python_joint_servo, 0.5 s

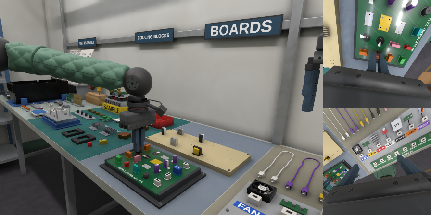R joints 106 27 -87 98 -75 98 -107, 740 8 231, 0 0 -100, 0 -100 0, 110. L joints -37 103 34 127 96 -81 -29, 567 448 32, 0 0 -100, -96 -29 0, 7. Torso joints 468. Camera 332 -116 308, 48 85 -23, 87 -49 1
right.servo_j([1.849, 0.472, -1.514, 1.712, -1.303, 1.711, -1.874])
right.gripper.move(0.110)
left.servo_j([-0.641, 1.799, 0.593, 2.221, 1.675, -1.407, -0.503])
left.gripper.move(0.007)
torso.move(0.468)

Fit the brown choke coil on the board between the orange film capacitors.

left.servo_j([-0.644, 1.799, 0.590, 2.222, 1.671, -1.402, -0.503])
left.gripper.move(0.022)
